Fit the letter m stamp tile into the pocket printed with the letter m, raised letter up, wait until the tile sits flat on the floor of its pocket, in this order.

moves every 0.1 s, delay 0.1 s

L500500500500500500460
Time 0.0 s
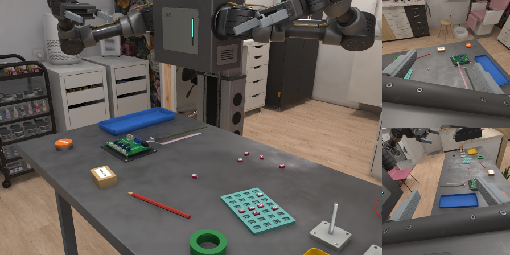C521 R422518552574522437436498424110e368546642 L535519473415532459464521591110e636527538

L497503495501498499460
L491508486502495497460
L483517474504490495466
L475525463507485493500
L471531458509482492500
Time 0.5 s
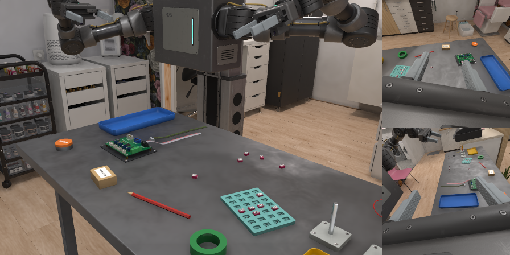C521 R422518552574522437436498424110e368546642 L530524466420537452456519588059e634524532

L470533459509481492500
L472536462509481493500
L472539464510480493500
L472542466512479493500
L473544469512478494500
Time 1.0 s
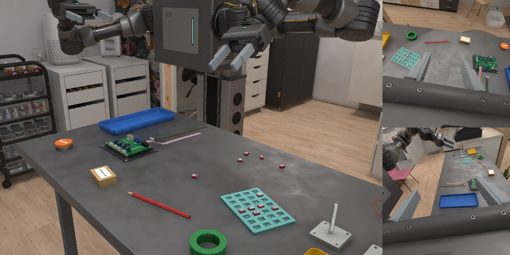C521 R422518552574522437436498424110e368546642 L516541447444556439433513573060e617516501

L477540476511480495500e435514449
Re500500501 L483533484510483496500e450504466
Re500501501 L489525490508486497500e464492478
L491522491507488497500e470487485
L490526492508487498500e467485485
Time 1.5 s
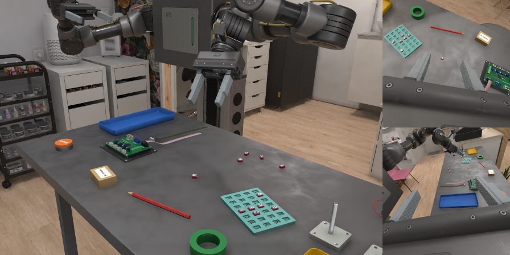C521 R422519552574522437436498424110e368546642 L507559438466570437415507553060e590519480

L490537492512481498500e461483484
L490545494515477498500e453485483
L494542499514478499500e458487487
L498532503511482500500e473488493
L502516504506490500500
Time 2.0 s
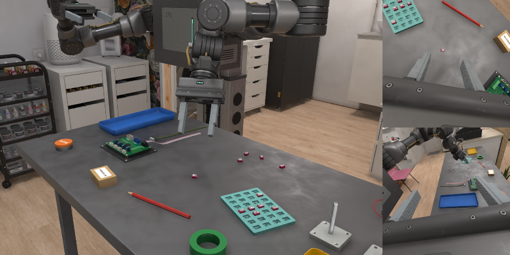C521 R421519552574522437436498424110e368545642 L502577435488583446403501524060e571512473

hold
L501500501
hold
L500500500500500500467
L499502493
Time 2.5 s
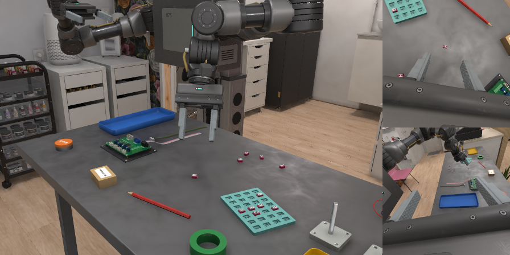C521 R422518552574522437436498424110e368546642 L503579436491585448402500518060e568510472

L499505484e500498500
L498510475500501500500e497500499
L497515471500502500500e498504499
L497519476e496509498
L498519485e498508499
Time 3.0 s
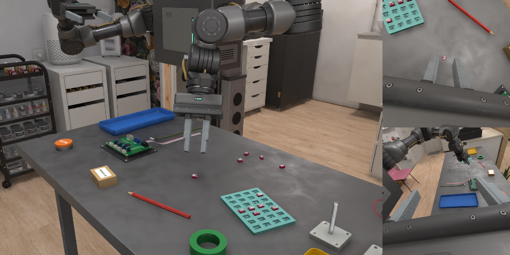C521 R422519552574522437436498424110e368546642 L502584426490585448402500519027e566511472

L499512494499501501500
hold
hold
hold
hold
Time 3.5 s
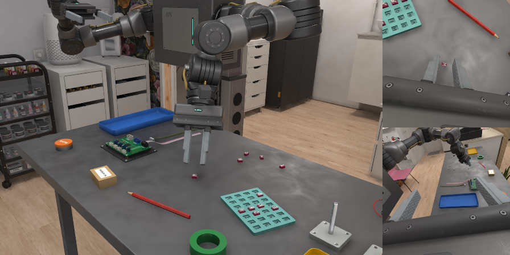C521 R422518552574522437436498424110e368546642 L501588423489585448402500520027e566513471

L500504500
L500508500
L500512500
L499512500
L499512500
L500510500
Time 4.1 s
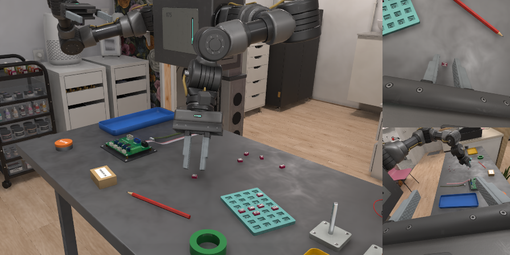C521 R422518552574522437436498424110e368546642 L501592423489585448402500520027e566515471

L500507500
L501504501
L500502501
L500501500
L500500500500500500473
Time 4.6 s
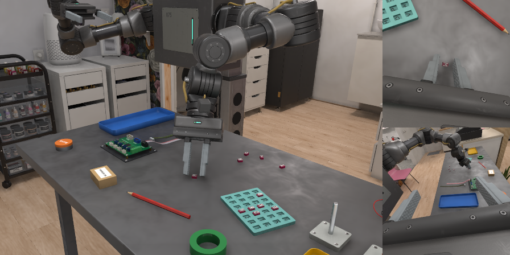C521 R422518552574522437436498424110e368546642 L501596423489585448402500520027e565516471

hold
hold
hold
hold
hold
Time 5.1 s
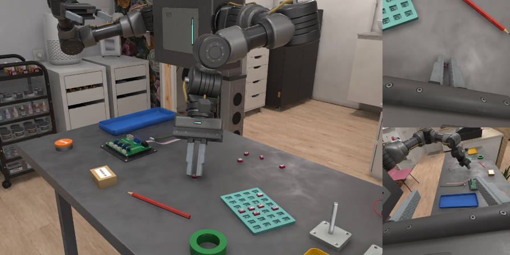C521 R422518552574522437436498424110e368546642 L501596423489585448402500520011e565516471

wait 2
L502491498500496500500
L506483494500492500500
L514476484500489500500
L523476475500487499500
L530481468500487500500
L532487466500487500500e502494501
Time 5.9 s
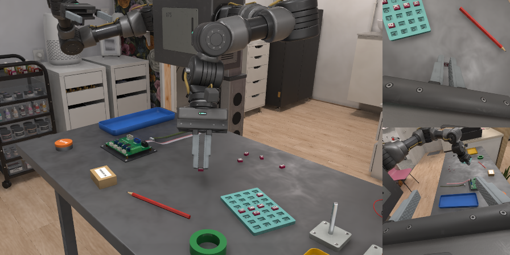C521 R422518552574522437436498424110e368546642 L506588417496585447400500507011e565513471

L534493464500488500500e502496501
L532495464500489499500e497498500
L533500464500489499500e496502500
L533503464499489500500e491502497
L533507465499488500500e487505496
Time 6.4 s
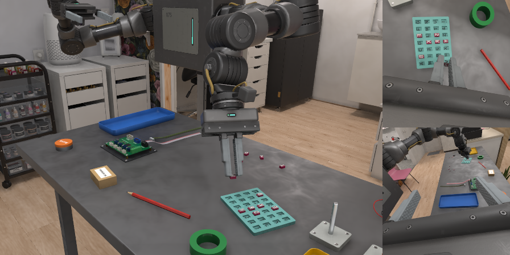C521 R422519552574522437436498424110e368546642 L522584400507585448401500487011e565512471

L531510466499488500500
L525514473499488500500
L518516481499488499500
L509513490499491499500
L504510496500494500500
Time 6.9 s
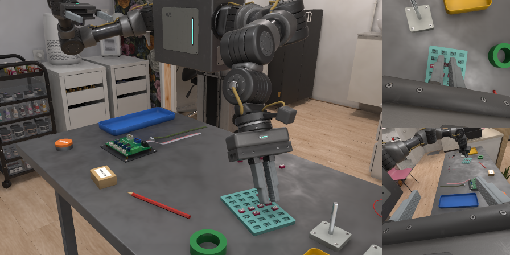C521 R422519552574522437436498424110e368546642 L536590385517585450406500467011e556516469

L501505499500497500500
L501502500
hold
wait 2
L500501500
L499502501
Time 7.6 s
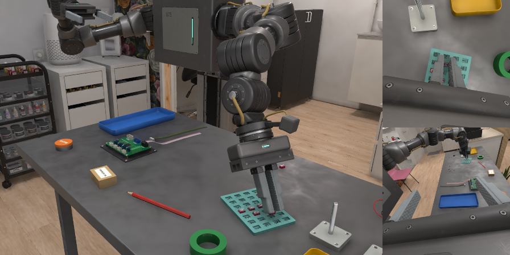C521 R422518552574522437436498424110e368545642 L537592384521585451408500461011e552518469

L499503501
L500504500
L500504500
L500504500
L500503500
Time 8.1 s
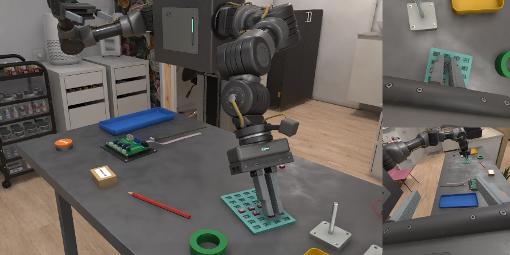C521 R422518552574522437436498424110e368545642 L537594384521585451408500461011e552519469

L500502500
hold
hold
L500501500500500500510
L500500500500500500505
hold
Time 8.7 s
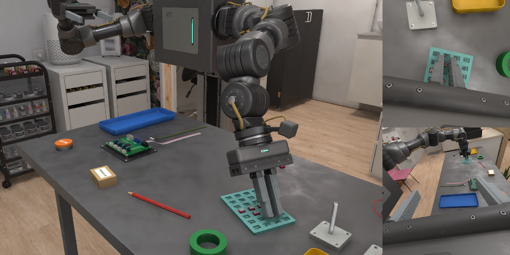C521 R422518552574522437436498424110e368545642 L537595384521585451408500461011e552520469

hold
hold
hold
hold
hold
L500500501500500500503
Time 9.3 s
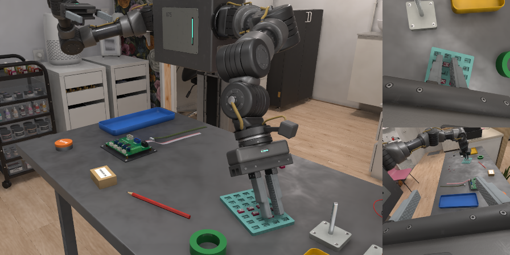C521 R422518552574522437436498424110e368545642 L537595384521585451408500461016e552520469

hold
L500497500
L500493500
L499485502500500500521
L499477504
L497471507
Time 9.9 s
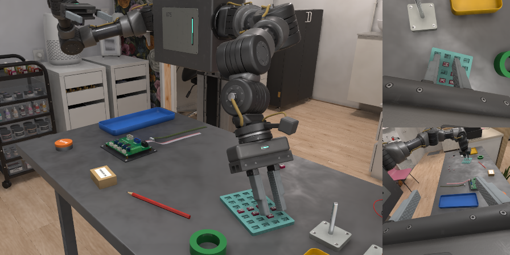C521 R422519552574522437436498424110e368545642 L537592384521585451408500461032e552518469

L496469511
L494472513
L495478513
L496486510
hold
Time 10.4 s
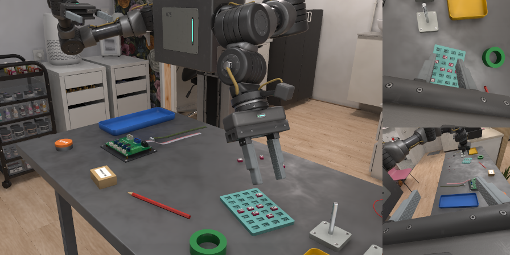C521 R422518552574522437436498424110e368545642 L535579389521585451408500461040e557511470

hold
hold
hold
hold
hold
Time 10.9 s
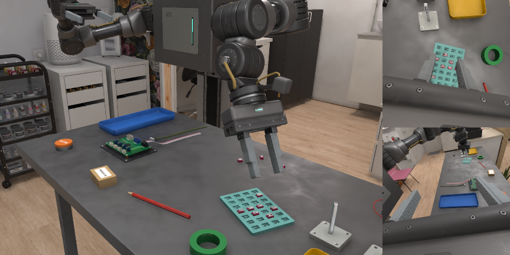C521 R422518552574522437436498424110e368545642 L534577390521585451408500461040e558510470

hold
hold
hold
hold
hold
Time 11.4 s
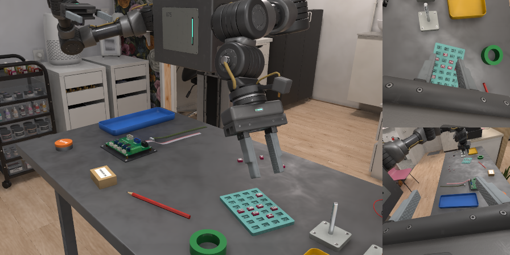C521 R422518552574522437436498424110e368545642 L534577390521585451408500461040e558510470

hold
hold
hold
hold
hold
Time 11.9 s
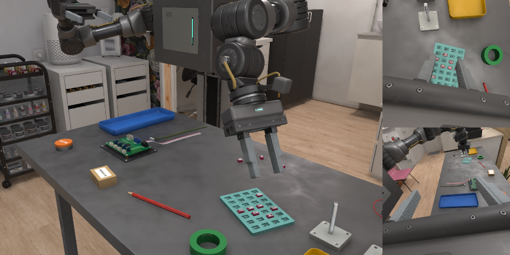C521 R422518552574522437436498424110e368545642 L534577390521585451408500461040e558510470

hold
hold
hold
hold
hold
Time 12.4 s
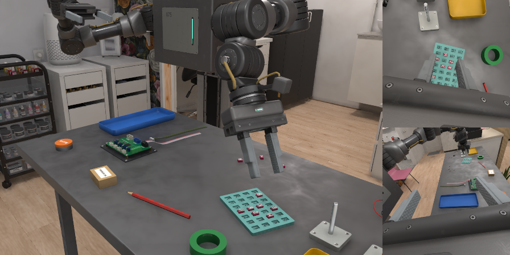C521 R422518552574522437436498424110e368545642 L534577390521585451408500461040e558510470

done
